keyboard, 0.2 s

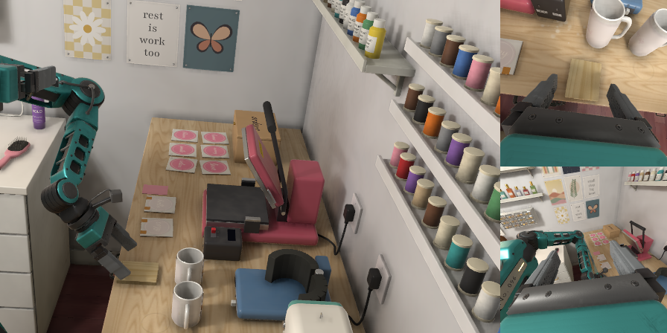R -334 339 874, 12 20 97, 99 -6 -11, 94. L -189 825 1046, 67 74 3, 4 0 -100, 94. Camera 869, 5 47 88, 99 -11 0

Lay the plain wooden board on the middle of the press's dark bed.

L> f3 s1
